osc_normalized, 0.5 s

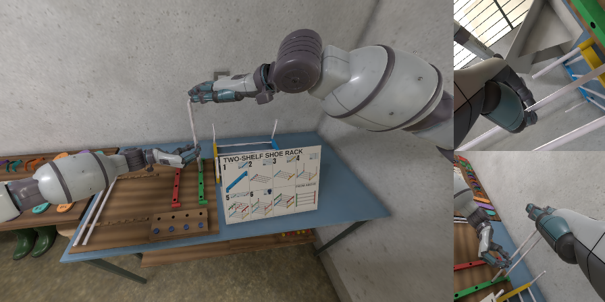R 595 -45 427, 20 20 -96, 67 69 29, 35, tips 73 128 92, 37 177 119, 6 190 126. L 715 72 209, 68 -74 0, 74 68 0, 7, tips 22 -45 153, 29 -73 154, 6 -73 154. Base. Head -7 44. Camera 173 -10 689, 72 -9 -69, -12 -99 0

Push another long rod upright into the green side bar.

[0.435, 0.439, -0.139, 0.108, -0.116, 0.002, 0.42, 0.000, 0.000, 0.000, 0.000, 0.000, 0.000, 0.000, 0.000, 0.000, 0.006, 0.002, -0.043, 0.000, 0.000, 0.000, 1.00, 0.000, 0.000, 0.000, 0.000, 0.000, 0.000, 0.000, 0.000, 0.000, 0.000, 0.000, 0.000, 0.000, 0.000]
